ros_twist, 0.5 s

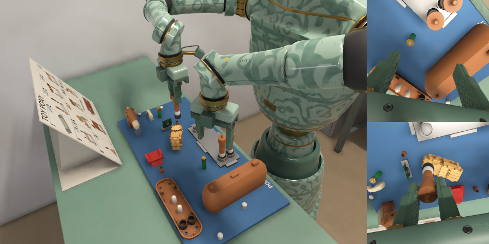R 465 -98 179, 1 0 -100, 1 100 0, 23. L 451 99 149, 0 -1 -100, -50 87 0, 73. Base. Camera 740 539 657, -32 -70 -64, -87 48 -8

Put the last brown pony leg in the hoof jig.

right_twist: {linear: {x: -0.101, y: 0.020, z: -0.098}, angular: {x: 0.00, y: 0.00, z: 0.00}}
right_gripper: {position: 0.001}
left_twist: {linear: {x: 0.120, y: 0.042, z: -0.036}, angular: {x: 0.01, y: 0.00, z: 0.74}}
left_gripper: {position: 0.073}
cmd_vel: {linear: {x: 0.000, y: 0.000}, angular: {z: 0.000}}
